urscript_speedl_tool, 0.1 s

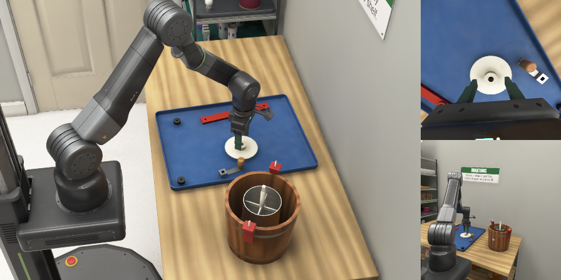R 116 1351 1344, 0 100 0, -38 0 -93, 62. Base. Camera 2204, 1 71 70, 100 -1 0

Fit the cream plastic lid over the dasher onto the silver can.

speedl(in_tool([0.000, 0.000, 0.020, 0.00, 0.00, 0.00]), a=5)
rq_move(112)
set_base([0.000, 0.000, 0.00])
